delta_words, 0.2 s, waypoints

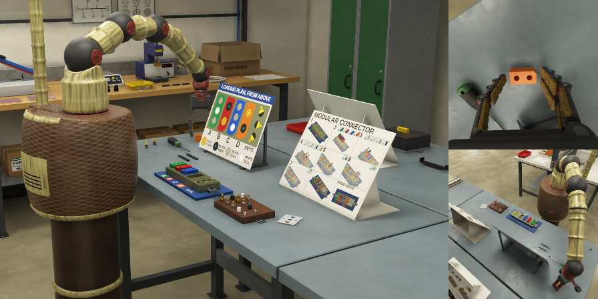R -106 686 2856, 0 100 -1, 99 0 13, 76. Base. Camera 725, 0 26 97, 100 0 0

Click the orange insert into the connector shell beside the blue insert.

R right 0 ccw 1 close 30 B500500500
